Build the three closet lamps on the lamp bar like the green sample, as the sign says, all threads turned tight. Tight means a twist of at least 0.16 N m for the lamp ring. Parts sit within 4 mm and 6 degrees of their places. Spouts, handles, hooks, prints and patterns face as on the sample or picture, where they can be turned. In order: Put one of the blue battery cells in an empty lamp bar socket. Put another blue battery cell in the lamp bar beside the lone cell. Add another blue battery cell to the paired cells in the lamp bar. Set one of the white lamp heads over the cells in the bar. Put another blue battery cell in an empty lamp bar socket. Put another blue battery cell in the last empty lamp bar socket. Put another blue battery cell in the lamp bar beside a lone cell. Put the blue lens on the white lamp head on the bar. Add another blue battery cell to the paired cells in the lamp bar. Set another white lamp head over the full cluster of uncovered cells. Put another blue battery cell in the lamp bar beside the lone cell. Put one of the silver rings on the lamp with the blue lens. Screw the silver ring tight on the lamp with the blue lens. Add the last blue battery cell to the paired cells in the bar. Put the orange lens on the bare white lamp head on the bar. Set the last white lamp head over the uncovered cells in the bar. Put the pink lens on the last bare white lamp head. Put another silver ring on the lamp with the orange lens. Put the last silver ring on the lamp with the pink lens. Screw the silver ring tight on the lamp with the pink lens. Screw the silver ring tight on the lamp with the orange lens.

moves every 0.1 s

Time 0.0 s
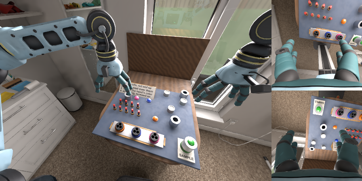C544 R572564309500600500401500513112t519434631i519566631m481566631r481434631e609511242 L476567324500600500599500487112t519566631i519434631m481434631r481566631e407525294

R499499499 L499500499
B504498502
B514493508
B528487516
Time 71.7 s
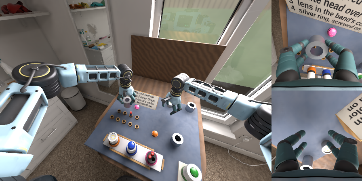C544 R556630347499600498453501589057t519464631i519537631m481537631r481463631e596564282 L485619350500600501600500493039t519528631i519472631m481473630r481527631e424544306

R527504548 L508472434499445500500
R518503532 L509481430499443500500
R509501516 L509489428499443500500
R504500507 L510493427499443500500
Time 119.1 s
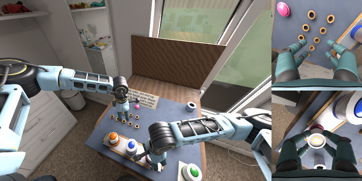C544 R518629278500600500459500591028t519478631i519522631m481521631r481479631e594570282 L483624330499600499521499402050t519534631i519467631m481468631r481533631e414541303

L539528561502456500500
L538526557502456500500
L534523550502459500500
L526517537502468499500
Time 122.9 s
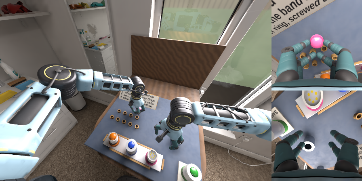C544 R538621297499600500434500575070t518457631i519543631m481543631r481457631e609562270 L500632339500600501567501426030t519523631i519477630m481491627r481507626e436547309

R559506556501464499500 L515481423
R559507556501464499500e510492488 L515482422499499500500
R559507556501464499500e505494494 L515483422498499500500
R559506556501464499500 L515483422
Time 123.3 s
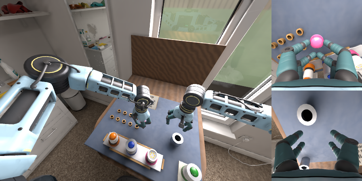C544 R557623316499600499409499542070t518457631i519543631m481543631r481457631e614559265 L506626314500600501568501427030t519523631i519477630m481492627r481507626e436540308

R559506556501463499500 L515482422499498500500
R559507556501463499500 L515483422
R559507556501463499500 L515484425e531486495
R558507555502464499500 L513487431e533488494
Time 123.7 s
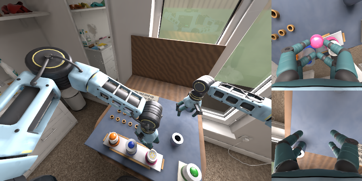C544 R577625335499600499400499501070t518457631i519543631m481543631r481457631e612560268 L511621289500600502569501428030t519523631i519477630m481492627r481507626e444535307

R553506551502466499500 L510495446
R546505544502470499500 L506504462
R534503533501479498500 L503509479
R522502522501487498500 L501509490
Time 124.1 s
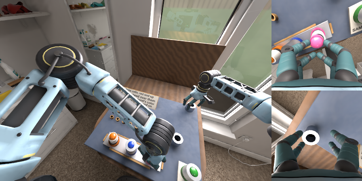C544 R593627350498600499406498467070t518457631i519543631m481543631r481457631e605561275 L514621275500600501569501428030t519523631i519477630m481492627r481507626e452533305

R510501512
hold
hold
hold
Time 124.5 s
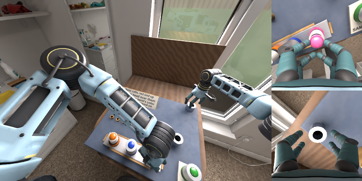C544 R596627353500600499407499462070t518457631i519543631m481543631r481457631e603562277 L514622274500600501569501428030t519523631i519477630m481492627r481507626e453534305

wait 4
R498499499
hold
hold
L498502499
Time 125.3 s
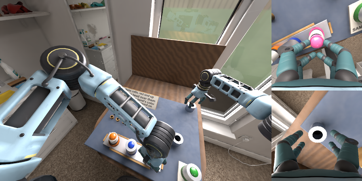C544 R596627353500600500407500462070t518457631i519543631m481543631r481457631e602562277 L514622274500600501569500428030t519523631i519477630m481492627r481507626e453534306

L498505499
L499506499
L499506499
hold
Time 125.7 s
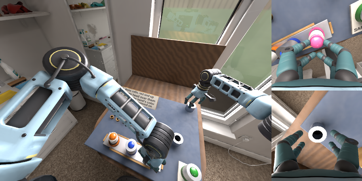C544 R596627353500600500407500462070t518457631i519543631m481543631r481457631e602562277 L514624274500600500569500428030t519523631i519477630m481492627r481507626e454535306

hold
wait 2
L500500499500498500500t500494499i500508499
L500500499500496500500t500499500i500499500
L501500499500494500500t500502500i500498500m500498500r500502500
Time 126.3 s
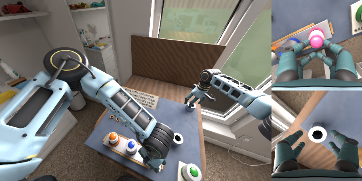C544 R596627353500600500407500462070t518457631i519543631m481543631r481457631e602562277 L514624274500600500570500429031t519523631i519475631m481492627r481507626e454535306

L501497499500494500500t500505500i500497500m500495501r500505501
L505488502500495500500t500512500i500491500m500483503r500518503
L511478506500494500500t500521500i500480500m500471504r500530504
L526477515500482500500t500515500i500485500m500473503r500529503
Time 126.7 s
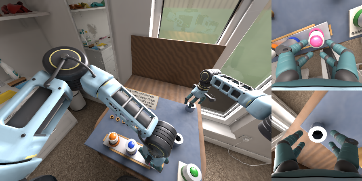C544 R596627353500600500407500462070t518457631i519543631m481543631r481457631e602562277 L516621275500600500575500434052t519535631i519467631m481478629r481521629e454534305

L540484524500468500500m500480502r500521502
L550496530500456500500i500497500m500489500
R499499499 L554505532500449499500r500505500
L555510533501446499500m500497500r500503500
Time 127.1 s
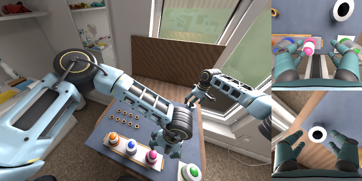C544 R596627353500600500407500462070t518457631i519543631m481543631r481457631e602562277 L531618284499600499596501470069t519543631i519457631m481459631r481541631e463536303

L555512533501446499500
L553514531501451499500
L548516528501459499500
L536517521501473499500e530529485
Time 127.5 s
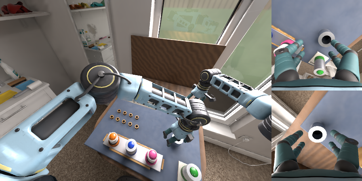C544 R596627353500600500407500462070t518457631i519543631m481543631r481457631e602562277 L549623294499600499596502526070t519543631i519457631m481457631r481543631e476543298

L521516513e519527491
L509511506e506520497
L502506502
hold
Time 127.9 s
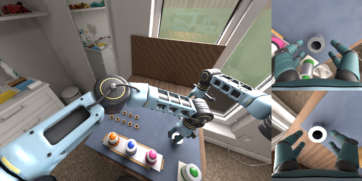C544 R595627353500600500407500462070t518457631i519543631m481543631r481457631e602562277 L554627298499600499592501538070t519543631i519457631m481457631r481543631e481550296

hold
hold
hold
R498504497t500505500i500496500m500495500r500505500 L498504498t500494500i500505500m500505500r500495500
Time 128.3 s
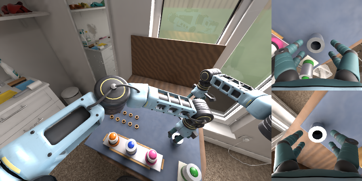C544 R596627353500600500407500462070t518457631i519543631m481543631r481457631e602561277 L554627298500600499593501538070t519543631i519457631m481457631r481543631e481550296

R498509496 L497509497e498509501
R498514496t500505500i500496500m500495500r500505500 L497515496i500505500r500495500e499515502
R499517497t500505500i500496500m500495500r500505500e497504501 L497517497t500495500i500505500m500505500r500495500e500517500
R499516498t500505500i500495500m500495500r500505500e496505502 L498516498501500500500t500495500i500505500m500505500r500495500e501515498
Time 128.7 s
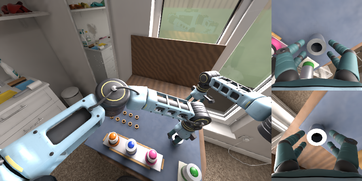C544 R595631352500600500407500462060t518463631i519539631m481538631r481462631e602563277 L554631297500600499593501538058t519537631i519462631m481462631r481538631e481553297

R499512498t500505500m500495500r500505500 L498512498501499500500t500495500i500505500m500505500r500495500
R498506498500498500500t500505500i500495500m500495500r500505500 L499507498501498499500t500495500i500505500m500505500r500495500
R499502499501497500500t500505500i500495500m500495500r500505500 L499503499500497499500t500495500i500505500m500505500r500495500
R499500499501496500500t500505500i500495500m500495500r500505500 L499501499500496500500t500495500i500505500m500505500r500495500
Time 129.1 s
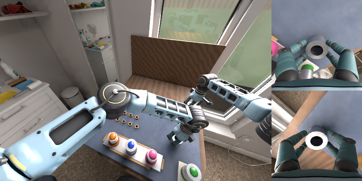C544 R595635352500600500408500461049t518469631i519534631m481532631r481467631e602564277 L554635297500600500592500540047t519531631i519468631m481467631r481532631e481556296

R499499499500495500500t500505500i500495500m500495500r500505500 L499500499500495500500t500495500i500505500m500505500r500495500
R499499498500495500500t500505500i500494500m500495500r500505500 L499499499500495500500t500501500i500505500m500505500r500495500
R498497497500495500500t500499500i500498500m500500499r500505500 L498497499500495500500t500501500i500499500m500505500r500495500
R492489492500496500500i500500499m500501500r500502500 L496485499500496500500i500499500m500500499r500498500
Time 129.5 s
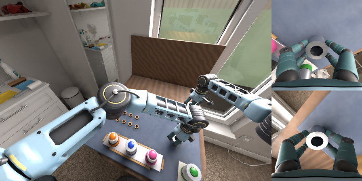C544 R595635352500600500410500456043t518471631i519530632m481530631r481472631e602564277 L554635297500600500590500545044t519530631i519470631m481472631r481528631e481556296

R483480483500495500500t500505499i500493498m500493499r500506499 L490471499500494500500t500494499i500506499m500505499r500494499
R466476468500487500500t500510498i500486497m500486497r500513497 L474457499500485500500t500490498i500514497m500513497r500487497
R452475454500476500500t500513497i500481495m500481495r500518495 L455449499500472500500t500487497i500519495m500519495r500483495
R441477444500464500500e523489475 L436454499500459500500
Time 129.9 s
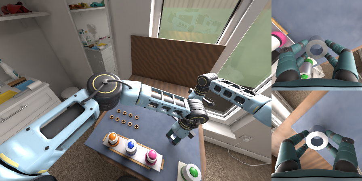C544 R586628344500600500417500445041t518472631i519529631m481528631r481473631e608561271 L547623297500600500582500557040t519528631i519471631m481473631r481526631e473548301

R437478440500456500500m500483496e518490479 L423463500500450500500m500517495
R436480438499451500500e513491484 L416475500499445501500t500490498
R436481438498449500500m500484496e507494491 L413483499499443501500
R436480438498449501500e502494498 L412487499499443501500
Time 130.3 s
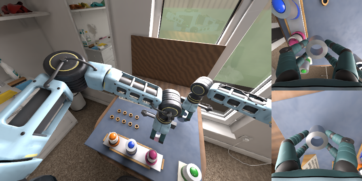C544 R567622325501600501455501411040t519473631i519529631m481528631r481474631e614558265 L522613298501600501536499593040t519528631i519471631m481473631r481526631e449536307

R436480438498449501500e497494505 L412488498499443501500
R436480438499449501500 L412489498499443501500
R436480438499448500500 L412489498499443501500e416487473
R436481438499448500500 L415490498499448501500e417493465
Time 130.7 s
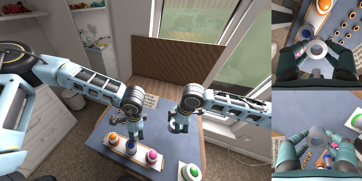C544 R549616308500600501504501400040t519473631i519529631m481528631r481474631e612556268 L497610298501600501481499598040t519528631i519471631m481473631r481526631e421530302

R437481438499449500500 L421493498499455501500e422501460
R439481440499455500500 L438500497499470501500
R443484443499462500500 L457507498499483501500
R455493455498475500500 L477510498
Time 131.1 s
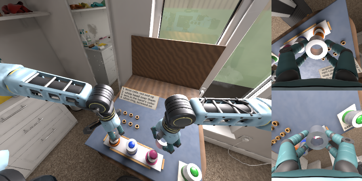C544 R526609286501600501560500420040t519473631i519529631m481528631r481474631e602554279 L472609297501600501437500578040t519528631i519471631m481473631r481526631e399532291

R469503468498486501500 L490510499
R483508482 L497506499
R493508490
R498505495 L501500499500500501500
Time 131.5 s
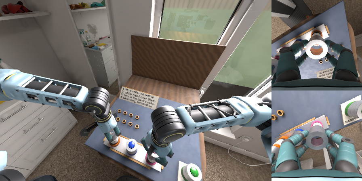C544 R518611278500600500569500428040t519473631i519529631m481528631r481474631e594555285 L469612297500600500436500576040t519528631i519471631m481473631r481526631e397534289

hold
hold
hold
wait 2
R501500499
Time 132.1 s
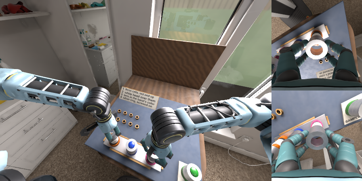C544 R518612278500600499569500428040t519473631i519529631m481528631r481474631e594556285 L469612297500600500436500576040t519528631i519471631m481473631r481526631e397533290

R502500499
L501499499
hold
hold
hold
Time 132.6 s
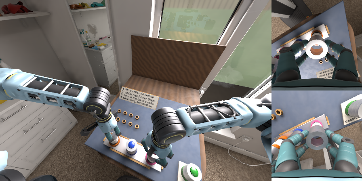C544 R518612278500600499569500428040t519473631i519529631m481528631r481474631e594556285 L469612297500600500436500576040t519528631i519471631m481473631r481526631e397533290

R500505500 L501501500497500504500
R500511500 L503502501495500507500
R500515500 L503506501495500507500
R501516500 L503510501
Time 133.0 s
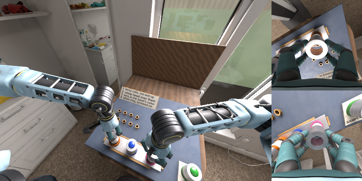C544 R518615278500600499569499428040t519473631i519529631m481528631r481474631e594558285 L470613298494600496436500576040t519528631i519471631m481473631r481526631e401533293

R500518499 L501513499
R500521498 L500515499
R500522498 L499518498
R500521499 L500521498
